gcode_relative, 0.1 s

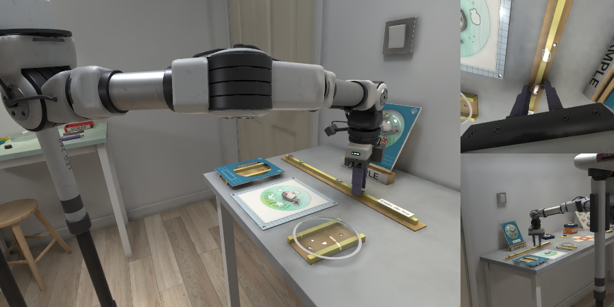R 877 93 28, 0 0 -100, 65 76 0, 29. Base. Camera 564 -495 357, 0 94 -34, 100 -3 -8

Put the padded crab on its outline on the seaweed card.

G91 G1 X0.4 Y0.6 Z5.8 A0.0 B0.0 C0.0 S26.3
